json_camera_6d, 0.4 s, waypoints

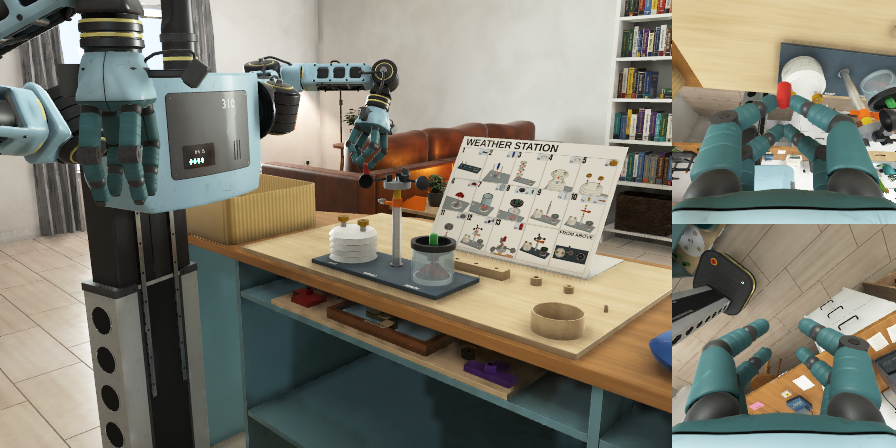R -216 -39 623, 1 97 23, 7 23 -97, 30, tips 18 -23 131, 19 23 131, -19 22 131, -19 -23 131. L 64 -151 1465, -26 96 -10, 76 14 -64, 8, tips 19 12 130, 19 -13 131, -19 -5 129, -19 5 129. Base. Camera 1292, -2 -97 -23
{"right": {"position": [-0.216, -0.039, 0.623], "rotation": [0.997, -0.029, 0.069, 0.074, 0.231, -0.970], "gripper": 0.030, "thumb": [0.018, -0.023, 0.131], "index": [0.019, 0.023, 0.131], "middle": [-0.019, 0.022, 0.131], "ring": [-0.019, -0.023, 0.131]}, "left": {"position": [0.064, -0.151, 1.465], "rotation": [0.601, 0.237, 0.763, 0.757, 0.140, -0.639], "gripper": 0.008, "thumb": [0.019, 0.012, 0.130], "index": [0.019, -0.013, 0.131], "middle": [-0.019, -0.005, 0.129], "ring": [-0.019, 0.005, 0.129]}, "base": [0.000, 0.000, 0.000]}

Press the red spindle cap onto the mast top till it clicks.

{"right": {"position": [-0.217, -0.039, 0.623], "rotation": [0.997, -0.029, 0.069, 0.074, 0.232, -0.970], "gripper": 0.030, "thumb": [0.018, -0.023, 0.131], "index": [0.019, 0.024, 0.131], "middle": [-0.019, 0.022, 0.131], "ring": [-0.019, -0.023, 0.131]}, "left": {"position": [0.063, -0.173, 1.343], "rotation": [0.819, 0.321, 0.477, 0.432, 0.204, -0.879], "gripper": 0.000, "thumb": [0.019, -0.016, 0.113], "index": [0.019, 0.029, 0.098], "middle": [-0.019, 0.032, 0.097], "ring": [-0.019, -0.032, 0.097]}, "base": [0.000, 0.000, 0.000]}
